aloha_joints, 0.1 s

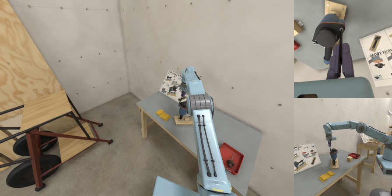R joints -19 59 -18 38 -17 103 20, 731 158 1089, -1 -1 -100, 70 72 -1, 4. Torso joints 583. Camera 20 214 1582, 73 27 -63, 34 -94 0
[-0.324, 1.026, -0.310, 0.659, -0.302, 1.798, 0.344, 0.06, 0.583]

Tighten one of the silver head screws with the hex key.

[-0.350, 1.022, -0.399, 0.686, -0.226, 1.795, 0.773, 0.00, 0.583]
